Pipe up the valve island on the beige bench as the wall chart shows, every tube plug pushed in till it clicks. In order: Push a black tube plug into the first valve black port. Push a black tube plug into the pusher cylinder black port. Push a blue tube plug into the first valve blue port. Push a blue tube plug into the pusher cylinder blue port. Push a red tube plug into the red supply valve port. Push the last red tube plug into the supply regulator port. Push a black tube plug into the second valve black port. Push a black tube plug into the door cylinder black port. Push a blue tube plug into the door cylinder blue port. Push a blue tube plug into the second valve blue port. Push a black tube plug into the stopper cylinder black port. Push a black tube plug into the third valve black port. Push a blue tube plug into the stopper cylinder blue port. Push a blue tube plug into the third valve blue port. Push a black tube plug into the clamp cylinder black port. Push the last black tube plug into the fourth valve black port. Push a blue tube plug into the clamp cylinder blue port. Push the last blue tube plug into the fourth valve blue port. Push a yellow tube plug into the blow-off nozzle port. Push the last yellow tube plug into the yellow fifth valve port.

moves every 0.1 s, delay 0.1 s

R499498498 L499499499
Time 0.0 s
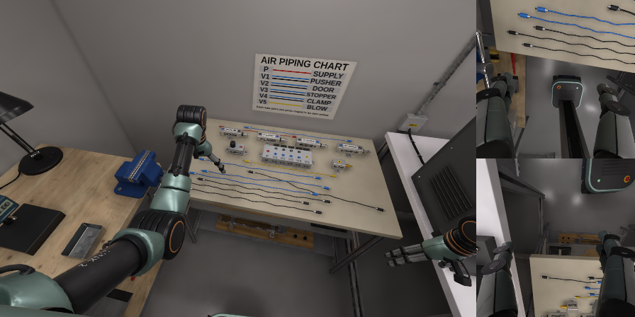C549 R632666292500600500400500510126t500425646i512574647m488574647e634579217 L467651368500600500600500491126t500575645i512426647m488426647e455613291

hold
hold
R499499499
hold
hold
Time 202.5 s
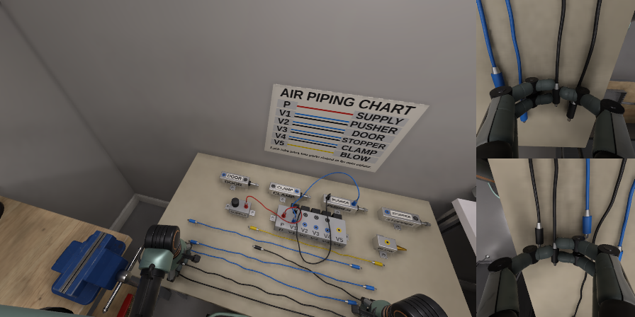C549 R591690257500600500527500596003t500488628i512508630m488509630e608602186 L451694298500600500472500404004t500513628i512492629m488490629e445631218

R496479503500500501500 L504475498499499497500
R491469508501499504500 L508459501498497491500m500513493
R485463513501499507500 L512447506496493484500t500485490
R479464518502500509500 L513445512496488480500i500513492
R475467522502500510500 L512446518496484479500
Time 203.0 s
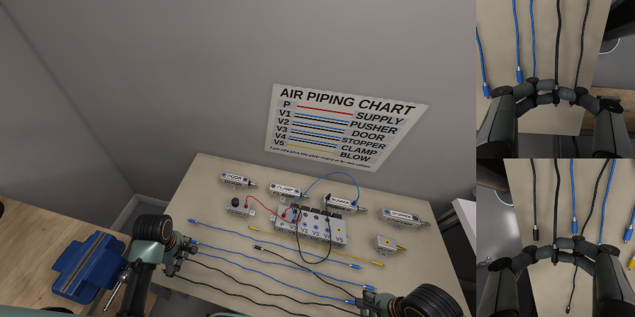C549 R584674263491600502526500597003t500488628i512508630m488509630e625587197 L457671300521598498483501401003t500512628i512492630m488490630e434632225

R474470525503499511500 L510448522497481478500
R474473528504499513500 L510452526499478478500
R476476531504500515500 L511461532501476479500
R479478533504500517500 L511470539503475481500
R483482536505500518500 L510481546504474484500
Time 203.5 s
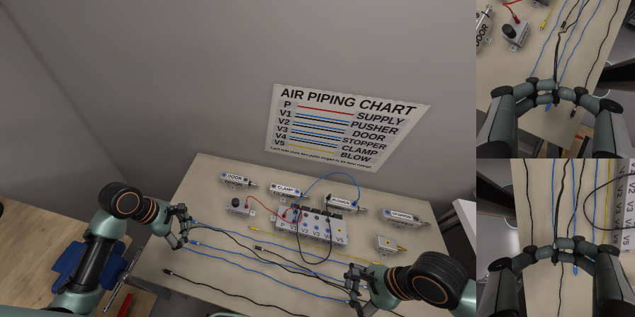C549 R572661277469595507525501597003t500488628i512508630m488509630e628589206 L463650314551585511519501402003t500512628i512492630m488490630e409627238

R485484540506500520500 L509488553505473487500
R487487542506500522500 L508496557505472489500
R489489543506500522500 L508502559506473490500
R491492543506501522500 L512506557508476491500
R492493544507502523500 L517508556509479491500
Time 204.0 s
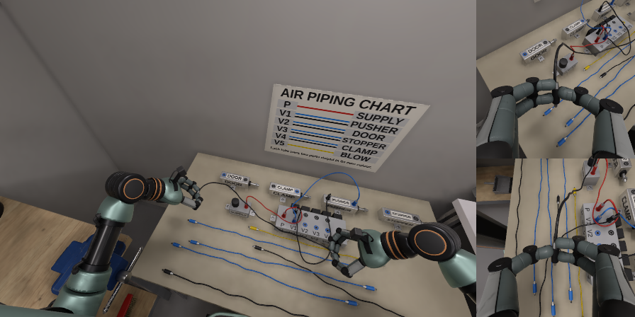C549 R564653299436575516525501597003t500488628i512508630m488509630e616609214 L468646344555571544563499422003t500512628i512492630m488490630e423632245

R493496544507503523500 L525509552511484490500
R494499543507504521500 L533510545512491490500
R495502543507507520500 L542512538513499489500
R496507542507510519500 L548513531514506488500
R498516536506513515500 L548516523514510488500
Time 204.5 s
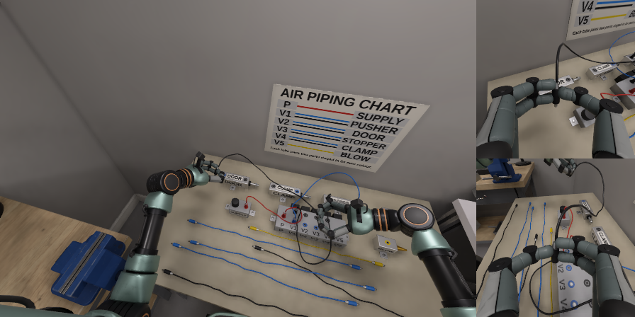C549 R560652324413540530533501594003t500488628i512508630m488509630e600623229 L486652370559548565574499433003t500512628i512492630m488490630e445632254

R500524530506514512500 L547519519513511488500
R500528521504511508500 L538523514510510490500
R500529512502507504500 L529527510507508492500
R500527506502505502500 L521528507505506494500
R500522502 L511525503503503497500
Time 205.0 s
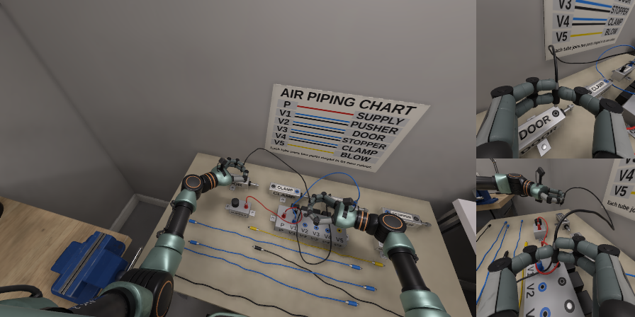C549 R560665337415521548549501587003t500488628i512508630m488509630e590627237 L508664379577524559561500421003t500512628i512492630m488490630e451627270

R499515500 L504519500501501499500
R499507499 L501509499
L499502499
L499499499
hold
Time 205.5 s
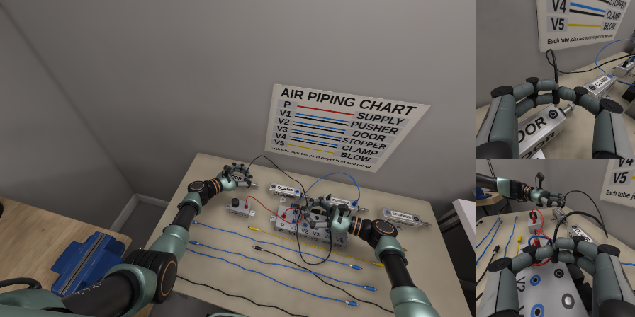C549 R560671338416521550551500586003t500488628i512508630m488509630e588628239 L510671379578521559560500420003t500512628i512492630m488490630e452625274

hold
hold
hold
L499498498
hold
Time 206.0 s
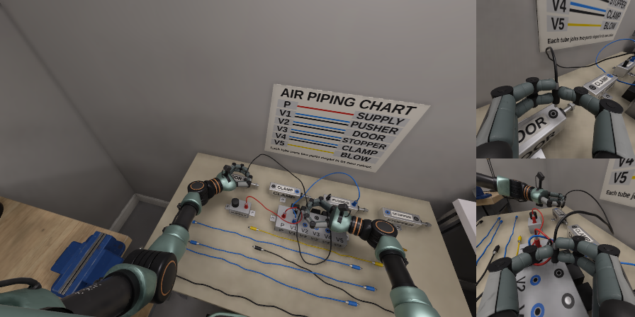C549 R560671338416521550551500586003t500488628i512508630m488509630e589628239 L510671379578522559560500420003t500512628i512492630m488490630e452625273

hold
hold
hold
hold
L500498499
